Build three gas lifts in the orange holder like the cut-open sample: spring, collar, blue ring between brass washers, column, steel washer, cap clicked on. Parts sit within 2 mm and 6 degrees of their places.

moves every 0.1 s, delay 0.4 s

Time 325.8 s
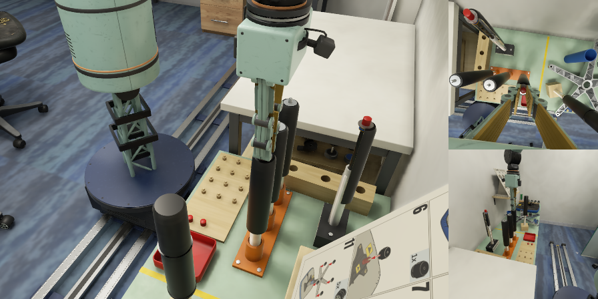C540 R518602380500600500461500408016e480423440

hold
R500500500
hold
hold
hold
R500500500500500500513
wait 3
R496499502
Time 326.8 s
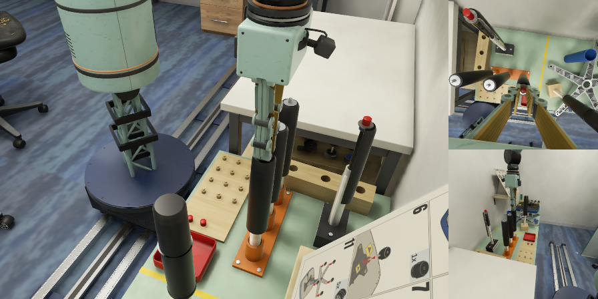C540 R518602380500600500461500408016e480423440

R488498505
R477499510
R467505516
R462515520
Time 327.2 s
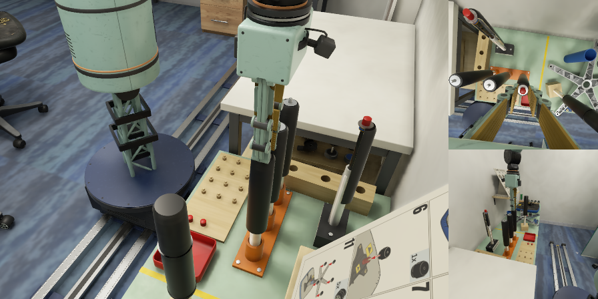C540 R518602381500600500461500408029e480422440

R464527522
R469538521
R476545520
R480548519
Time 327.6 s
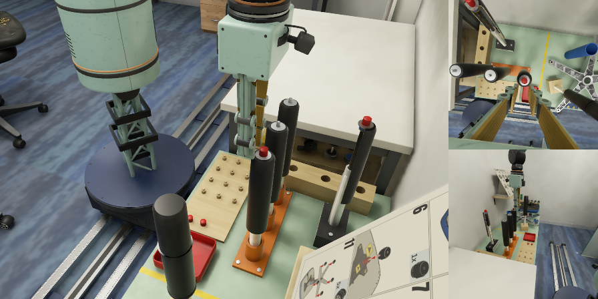C540 R507603386500600499461500408029e474419440

R482550517
R483550516
R485551514
R488552512
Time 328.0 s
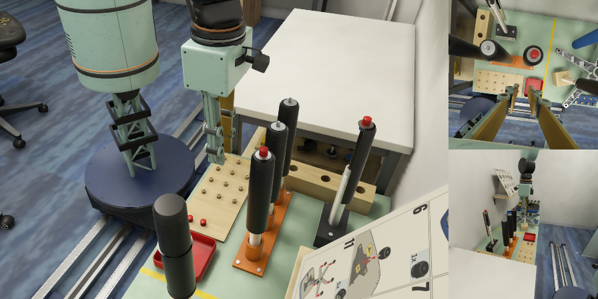C540 R494622395500600500461500408029e474427432

R491553510
R492553508
R494554506
R495553504
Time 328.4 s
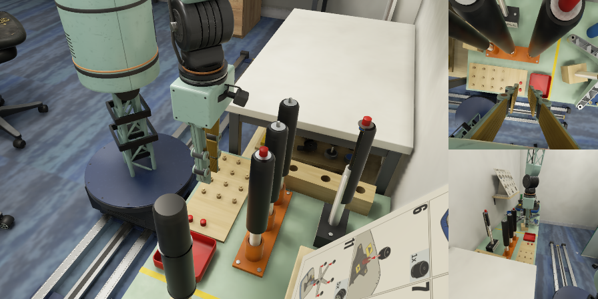C540 R488644401500600500461500408029e477444422

R497551503
R498544502
R499532500
R500519500
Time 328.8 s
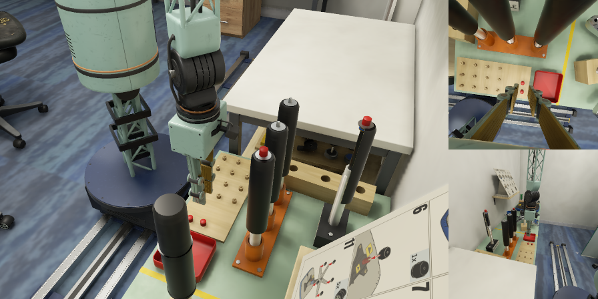C540 R485665404500600501461501408029e481465413

R500508500
hold
hold
R500500500
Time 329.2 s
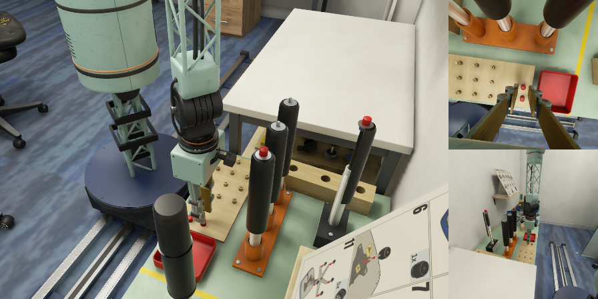C540 R484681405500600501461500408029e483480408

R500502500
R500507500
R500512500
R499513501
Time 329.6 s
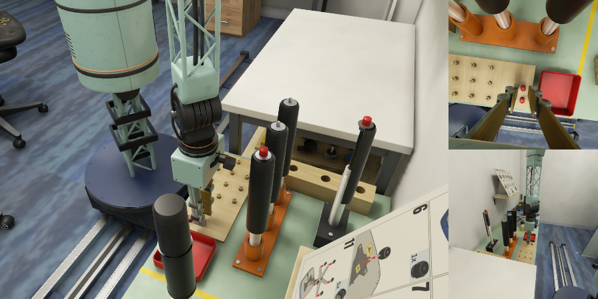C540 R485682404500600500461500408029e483480408

R499510501
R500505500
hold
hold
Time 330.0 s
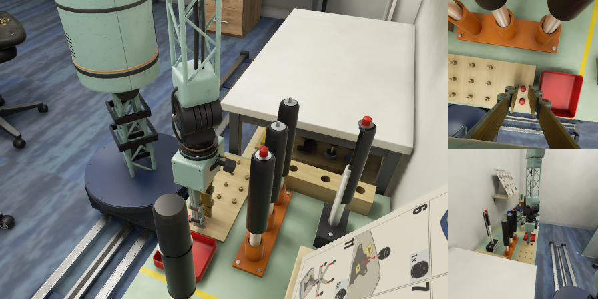C540 R484687405500600500461500408029e483484407

R499500500500500500471
hold
R500500500
hold
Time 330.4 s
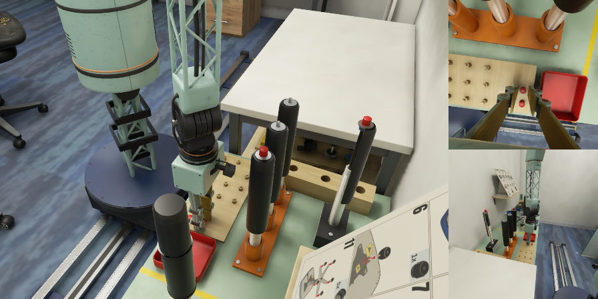C540 R484688404500600500461500408029e483485407

hold
hold
R500499500
R500492500
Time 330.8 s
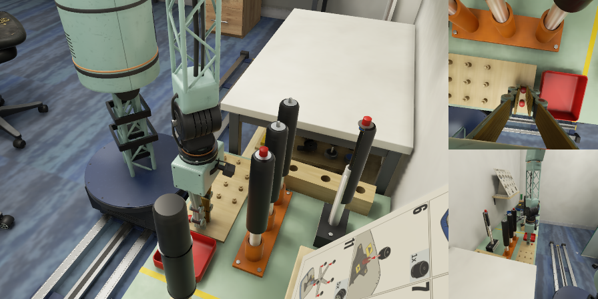C540 R484688404500600500461500408016e483485407

R500482500
R501469501
R503458501
R507450501
R510448501
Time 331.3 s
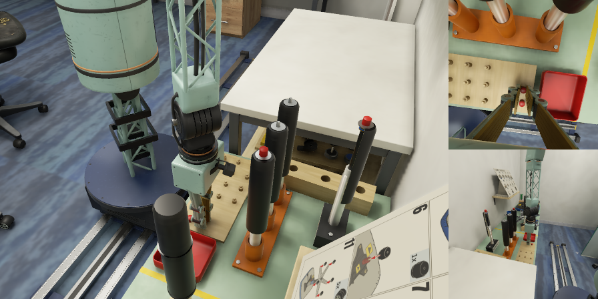C540 R484684405500600500461500408016e483482408

R513448502
R516449503
R518448504
R519449503
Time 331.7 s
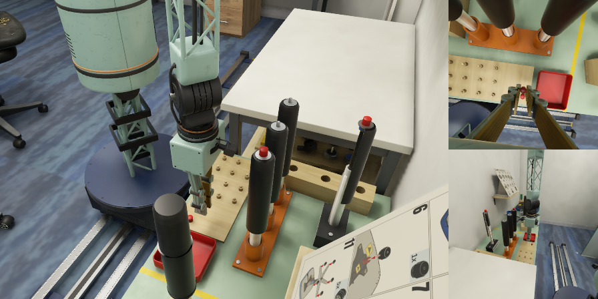C540 R486667405501600499461499408016e482462414

R520450503
R520450503
R520450504
R521449504
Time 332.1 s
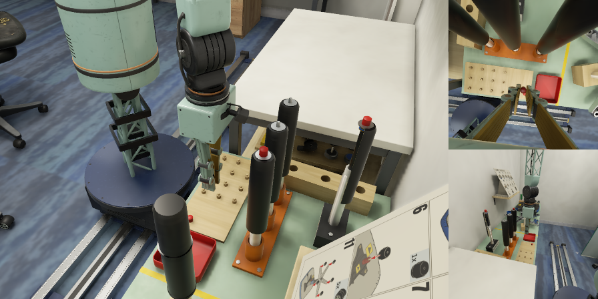C540 R494643406500600499461499408016e483442426

R522450503
R523451502
R527453500
R531457498
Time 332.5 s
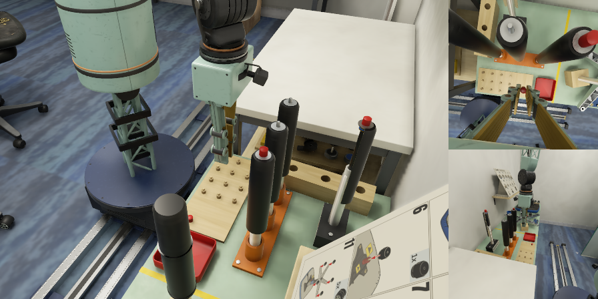C540 R501624408500600499461499408016e482425439

R537469493
R540482489
R535495488
R525501491
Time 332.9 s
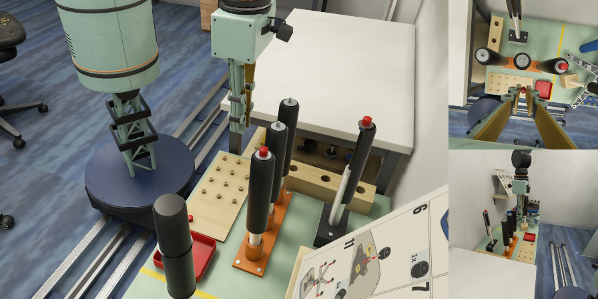C540 R511604408500600499461499408016e481412452

R514503494
hold
hold
hold
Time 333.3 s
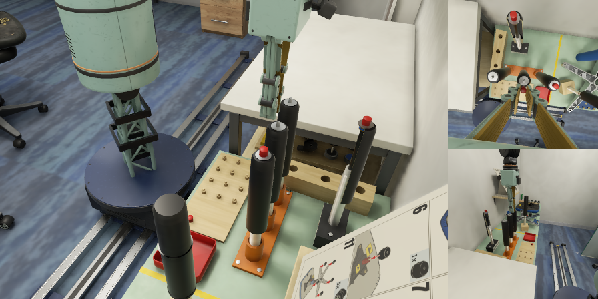C540 R526597405498600501461500408016e487414454

R500504500
R500508500
R500511500
R500510500
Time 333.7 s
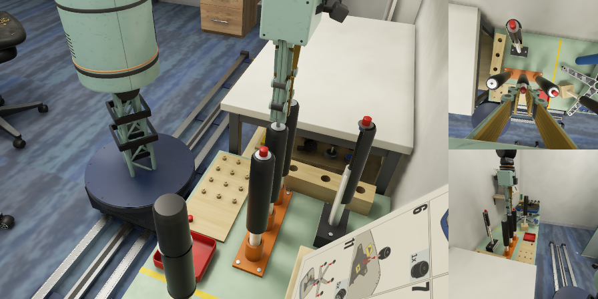C540 R528597404500600500461500408016e487414454

R501509500
R500508500
R500508500
R500509500
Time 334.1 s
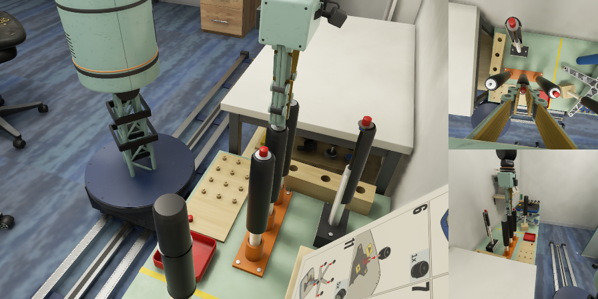C540 R528601404500600500461500408016e488417452

R500510501
hold
hold
R500506500
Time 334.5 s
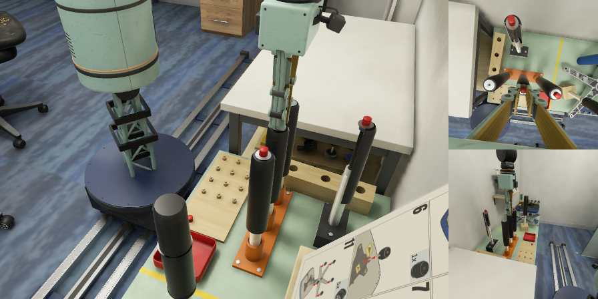C540 R528602404500600500461500408016e489417452

R500503500
R500501500
R500499500
R500498500
hold
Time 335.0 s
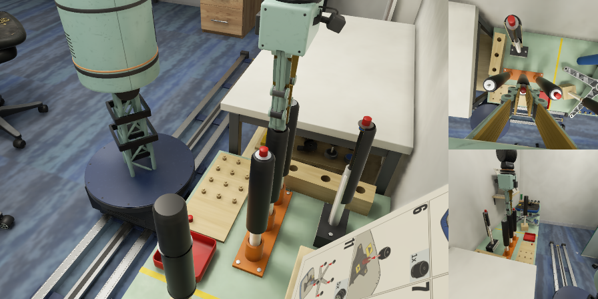C540 R528602404500600500461500408016e489417452

hold
R500500500
hold
hold
hold
R500500500500500500513
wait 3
R496499502
R487498506
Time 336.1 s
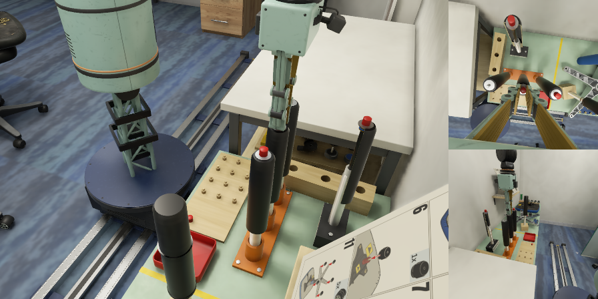C540 R528602404500600500461500408020e489417452

R476499509
R464505512
R458517513
R458531510
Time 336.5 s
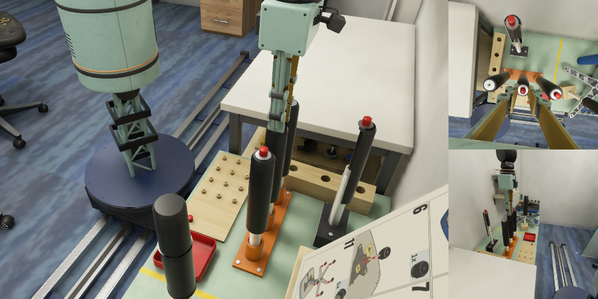C540 R527602404500600500461500408029e487416452

R464541505
R469548501
R472549499
R474550498
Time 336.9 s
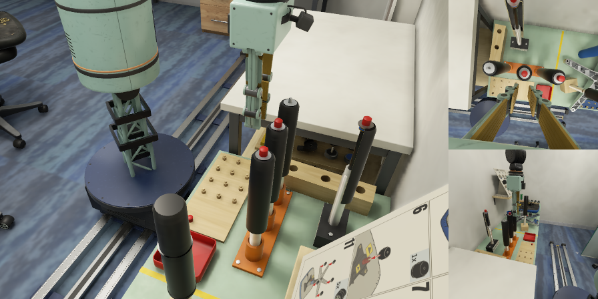C540 R512606409501600499461500408029e481416448

R474550498
R474550498
R474550499
R475550498
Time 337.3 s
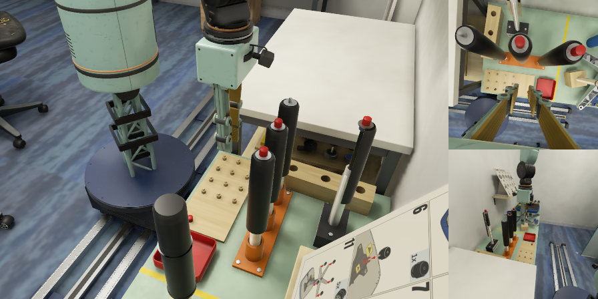C540 R499627409500600500461500408029e481430434

R476550498
R476550498
R478550498
R482549498
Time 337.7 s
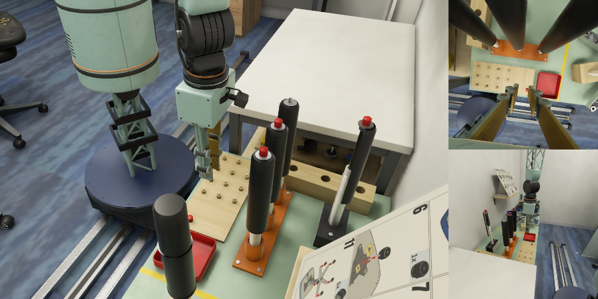C540 R487648409500600501461500408029e480449420

R487544500
R493533500
R497520500
R500509500
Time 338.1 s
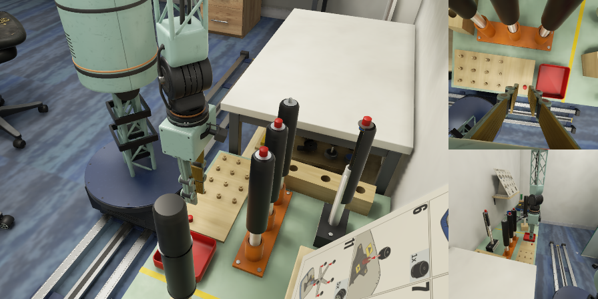C540 R477673408500600501461501408029e476470409

hold
hold
hold
R500505500
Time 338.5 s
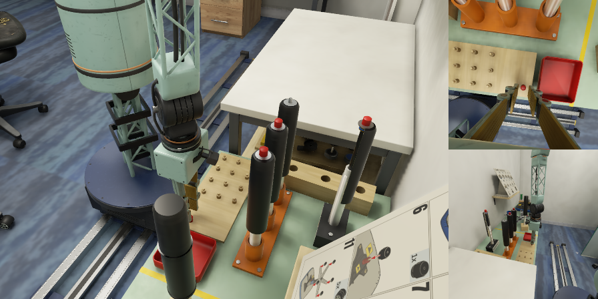C540 R475683408500600501461500408029e476480405

R499511500
R499514501
R500511501
R500506500
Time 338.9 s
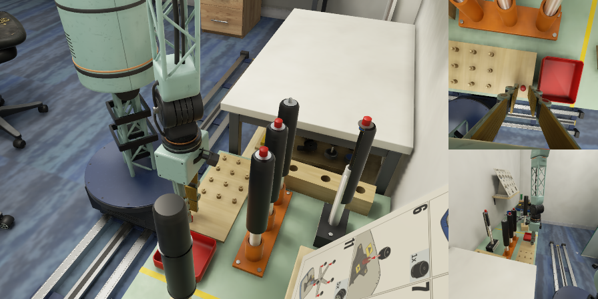C540 R475683408500600500461500408029e477481405

R500502500
hold
hold
R500500500500500500471
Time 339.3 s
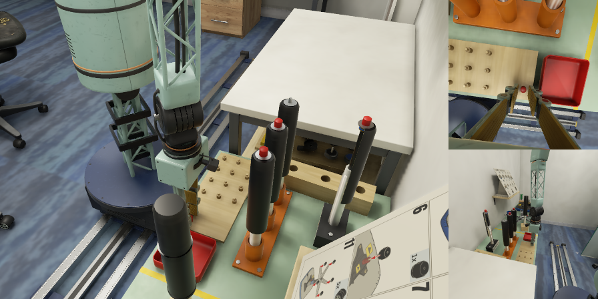C540 R475688408500600500461500408029e477485404

hold
hold
hold
hold
hold
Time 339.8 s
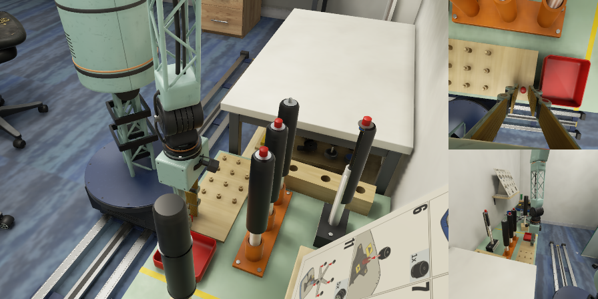C540 R475688408500600500461500408024e477485404

R500495500
R500486500
R504474502
R510462505
R516456509
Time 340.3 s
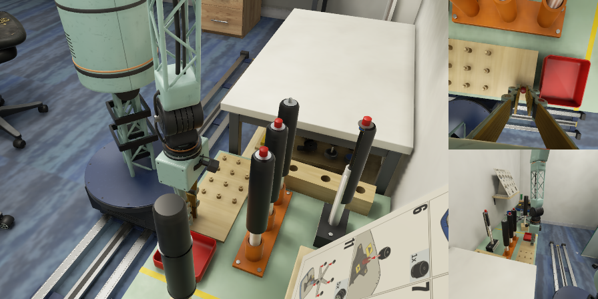C540 R475687408500600500461500408015e477485404

R520453511
R523454512
R525454513
R526455514
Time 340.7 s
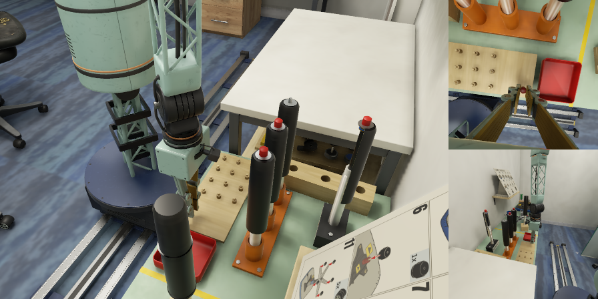C540 R479673410500600499461499408015e479470410

R527455514
R527455513
R527455513
R527455513
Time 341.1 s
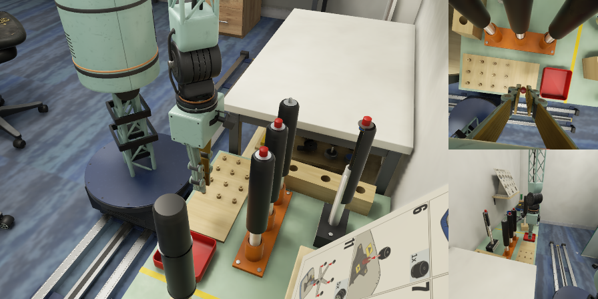C540 R487656415500600499461499408015e485451422

R526455513
R526455514
R526455514
R528455514
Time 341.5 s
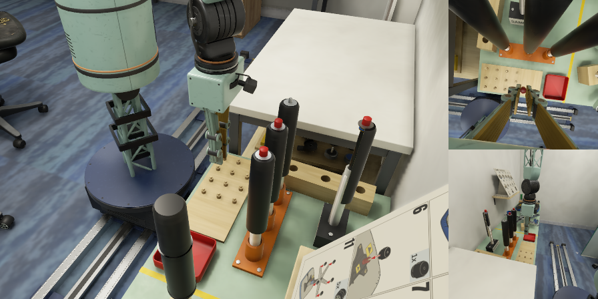C540 R498636421500600499461499408015e489433437

R529456513
R531458510
R536461507
R540469502
